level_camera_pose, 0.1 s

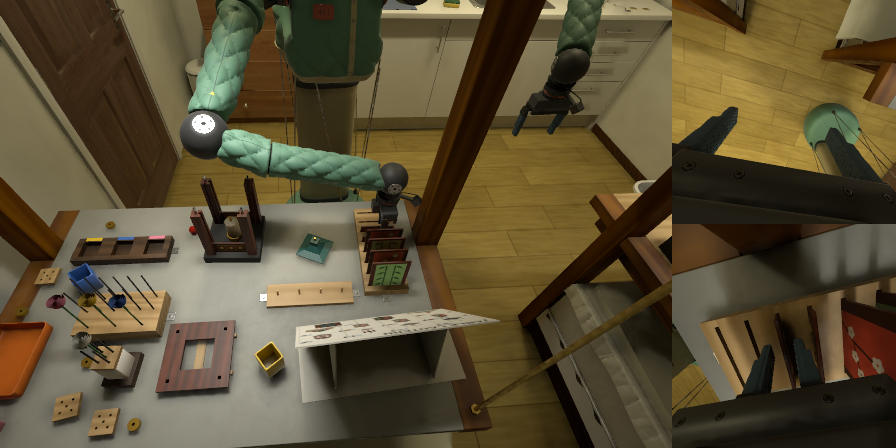R 181 879 712, 0 100 0, 7 0 -100, 26. L 648 653 927, 0 100 0, -99 0 -13, 110. Base. Camera 937, 3 78 63, 100 -3 0
R545720428500600500507500400026 L662663482500600500401500487110 B500500500

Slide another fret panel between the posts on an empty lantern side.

R545720428500600500507500400000
